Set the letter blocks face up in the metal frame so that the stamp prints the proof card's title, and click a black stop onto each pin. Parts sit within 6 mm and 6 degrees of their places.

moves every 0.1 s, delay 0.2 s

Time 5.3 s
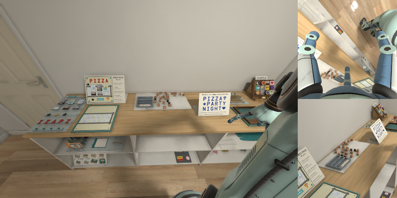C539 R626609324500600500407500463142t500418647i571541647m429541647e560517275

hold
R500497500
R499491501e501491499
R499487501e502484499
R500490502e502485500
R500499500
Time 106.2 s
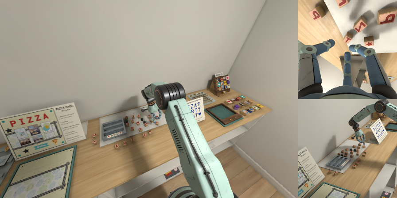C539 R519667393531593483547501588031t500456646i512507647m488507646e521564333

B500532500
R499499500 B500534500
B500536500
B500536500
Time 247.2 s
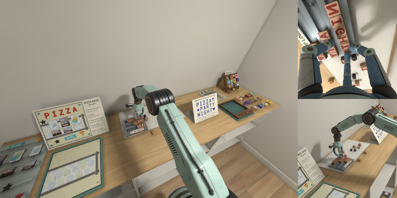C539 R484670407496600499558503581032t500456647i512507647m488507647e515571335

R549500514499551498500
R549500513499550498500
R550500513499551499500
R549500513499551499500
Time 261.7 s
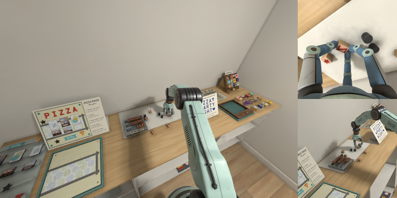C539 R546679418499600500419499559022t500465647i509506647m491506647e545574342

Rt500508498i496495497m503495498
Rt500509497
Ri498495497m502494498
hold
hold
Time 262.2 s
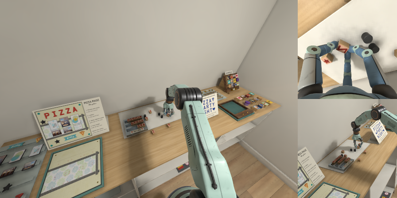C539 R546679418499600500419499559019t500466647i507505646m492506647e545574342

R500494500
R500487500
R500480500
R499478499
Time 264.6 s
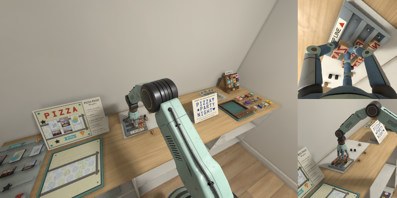C539 R474668382500600501465499594019t500466647i507505646m492505647e509554321

hold
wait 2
R500501500500500499500
R499503501500500497500
R499505501
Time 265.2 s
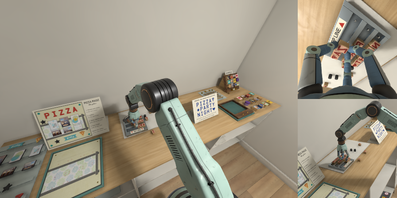C539 R474668382500600500465500594019t500466647i507505646m492505647e509554321

R499505500
R500505500501500499500
R500505500
R500506500
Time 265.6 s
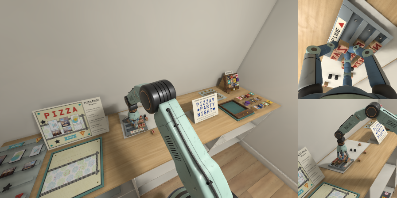C539 R474670382503600501465500594019t500466647i507505646m492505647e508556322

R500506500
R500505500
R500505500
R500505500
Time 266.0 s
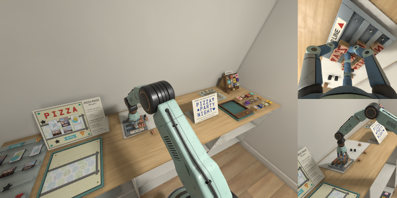C539 R474672382503600501465500594019t500466647i507505646m492505647e507557323

R500504500
R500504500
R501504500
R502504501
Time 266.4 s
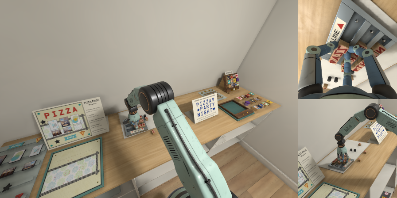C539 R474674382503600501465500594019t500466647i507505646m492505647e507558323

hold
hold
R500500500
hold
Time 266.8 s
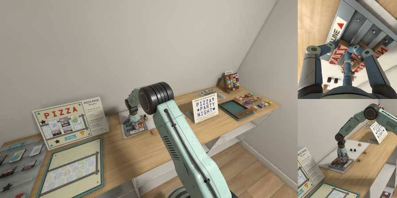C539 R474675383503600501465500594019t500466647i507505646m492505647e507559324

hold
Rt500485499i508505499m497502500
Rt500478498m496502500
Rt500477498i508505499m494504500
Rt500496500i505504501m498501500
R500501500t500508501i504504503m501500500
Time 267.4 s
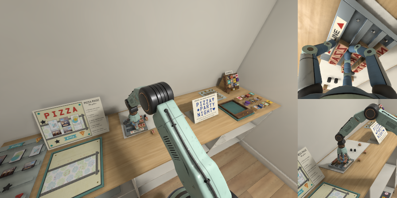C539 R474675383503600501465500594036t500449645i512508644m489506647e507559324

Rt500511501i499502503m503499500
Rt500508501i495500502m502499500
Ri492500501
Ri492500501
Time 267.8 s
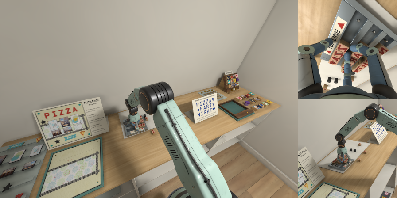C539 R474675382503600501465500594034t500454646i514508646m489507647e507559324

Ri495502500
Ri500503500
Ri506504499
Ri510503499
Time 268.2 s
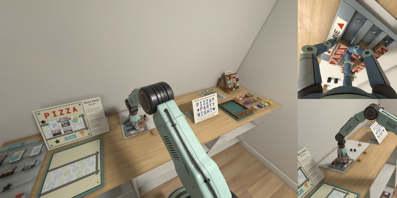C539 R474675382503600501465500594027t500456647i506507646m490507646e507559324

R500498500i510502499
R499492500i512503500
R502488500i508502501
R510489498i499499502
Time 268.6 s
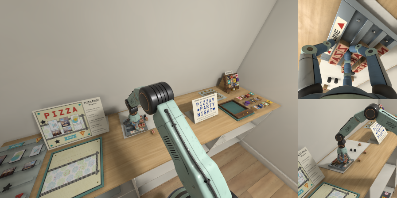C539 R474675382503600501465500594033t500456647i515509644m490507646e507558323

R520492496499500501500i494498502m499500500
R531495493i493497501
R540497492499500501500i495498500
R546499490
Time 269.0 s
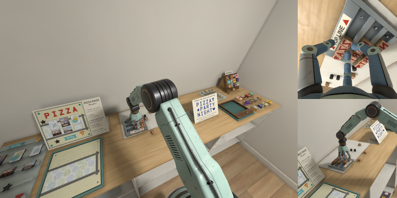C539 R480671381502600501465500594034t500456647i516509647m489507646e512552321

R547502490500500501500
R543506490500500501500
R535509492499500501500
R526510495
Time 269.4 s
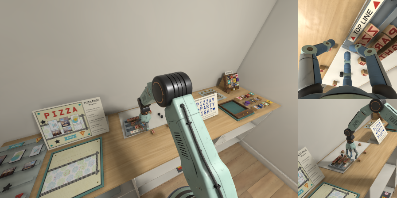C539 R499671377500600501465499594031t500456647i512507646m489507647e522546320

R516508497
R508505498
hold
hold
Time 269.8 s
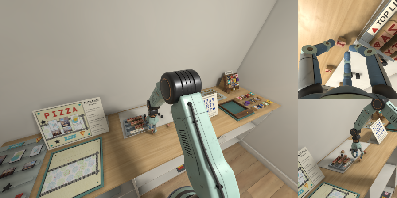C539 R509675374499600500465500594031t500456647i512507646m489507647e526546321

hold
hold
R500504500500499500500
R500508500500498500500
R500511500
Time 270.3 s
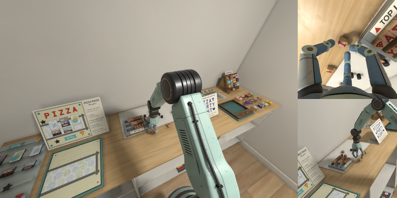C539 R509675374500600500464500593031t500456647i512507646m489507647e525546322

R500513500
R500511500
R500506500
R500503499
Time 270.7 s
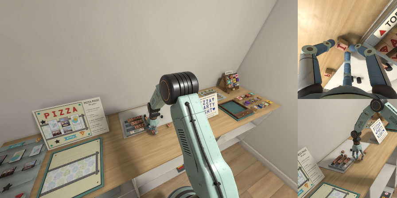C539 R509680374500600499463500593031t500456647i512507646m489507647e525549324

hold
R500500500
hold
Rt500510500i496498500m503498500
hold
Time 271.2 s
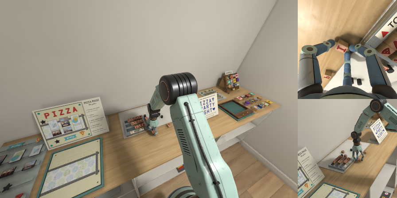C539 R509681374500600500463500593031t500456647i512507646m489507647e525549324

hold
Rt500504500
Rt500505499i498498500
Rt500506499i498497500m502497499
Rt500507499i498496500
Rt500508498i498495499m503495499
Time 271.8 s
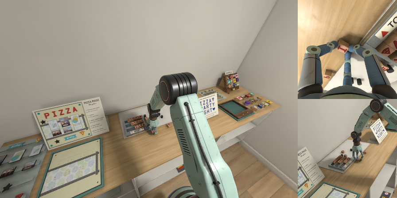C539 R509681374500600500463500593022t500465647i509506647m491506647e525549324

Rt500509497i498494498m503495498
Ri498493496m503494497
hold
hold
hold
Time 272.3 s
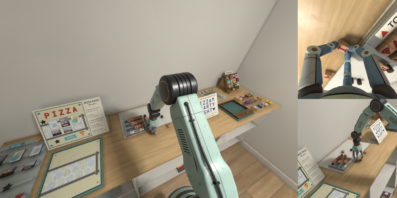C539 R509681374500600500463500593020t500466647i508505647m492505647e525549324

R500492500
R500484500
R500476500
R498473500
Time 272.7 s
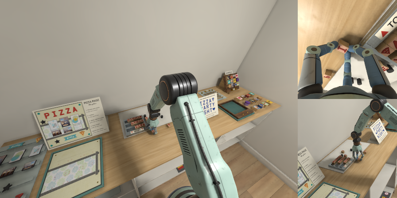C539 R509679374500600500463500593020t500465647i509505646m492505646e525547323

R490477502
R480486503
R466492505
R455495506
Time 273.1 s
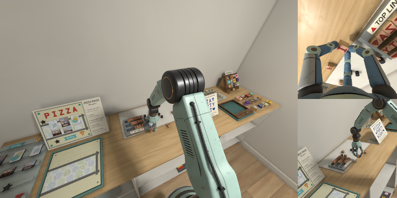C539 R506669375499600500463500593020t500465647i509505646m492505646e524543319

R447498507500501500500
R446500507
R449501506
R457501505
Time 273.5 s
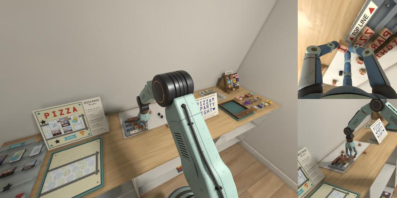C539 R487667378500600500464500593020t500465647i509505646m492505646e514549319

R468502504
R479502503
R489501502
R497500501500501500500
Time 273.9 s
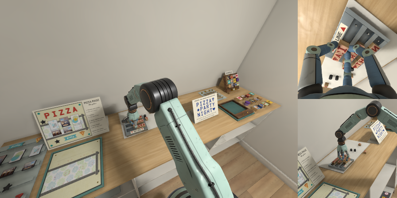C539 R470668380500600500464500593020t500465647i509505646m492505646e507555321

R500500500
hold
hold
hold
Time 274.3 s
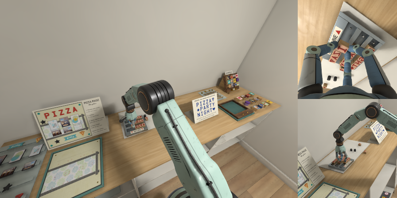C539 R468668380500600500465501594020t500465647i509505646m492505646e506555321

hold
R500501500
R500503501499501500500
R500505501499502499500
R500505501
R500505500
R500505500
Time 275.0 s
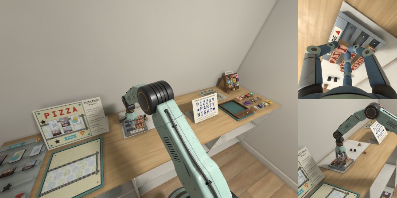C539 R468669380501600498466502594020t500465647i509505646m492505646e506557321

R500505500
R500504500
R500505500
R500505500
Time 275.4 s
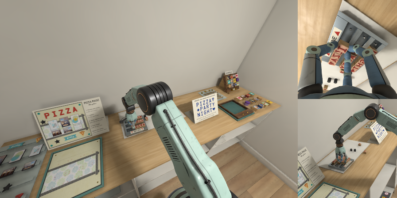C539 R468671380501600499467502594020t500465647i509505646m492505646e505558322

R500505500
R500504500
R501504500
R501505501
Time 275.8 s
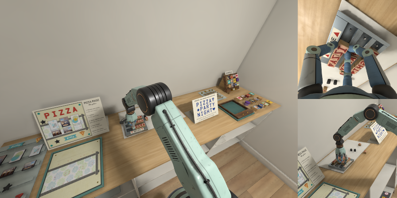C539 R468674380501600499467502594020t500465647i509505646m492505646e505559323

R502505501
hold
R501501500
hold
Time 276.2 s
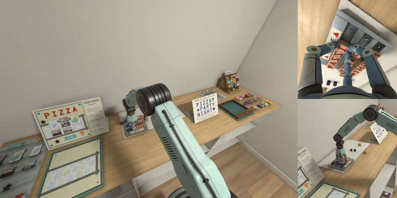C539 R469675381501600499467502594020t500465647i509505646m492505646e505560323

R500500500
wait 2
Rt500485500i506503500m494503500
Rt500478498i509505499m491505499
Rt500478498
